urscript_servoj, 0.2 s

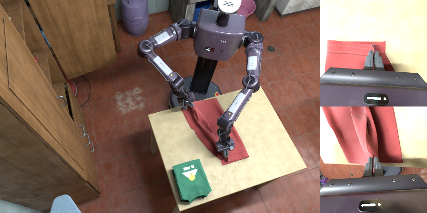R joints 94 45 -110 107 -51 16 133, 435 -72 880, -10 47 -88, 33 -82 -47, 3. L joints 85 6 -115 36 -62 -11 149, 722 205 834, 38 32 -87, 44 -89 -13, 3. Torso joints 711. Base. Camera 1326 -159 2505, -46 -7 -89, -21 98 3
servoj([1.6383, 0.7907, -1.9132, 1.8735, -0.8929, 0.2782, 2.3234]) # right
rq_move(247) # right
servoj([1.4794, 0.1016, -2.0079, 0.6210, -1.0815, -0.1993, 2.6020]) # left
rq_move(247) # left
set_torso([0.711])
set_base([0.000, 0.000, 0.0000])

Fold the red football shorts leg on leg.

servoj([1.5965, 0.7973, -1.9469, 1.8004, -0.8450, 0.3357, 2.2749]) # right
rq_move(242) # right
servoj([1.4499, 0.0569, -2.0255, 0.5536, -1.0757, -0.2073, 2.5965]) # left
rq_move(243) # left
set_torso([0.713])
set_base([0.000, 0.000, -0.0004])
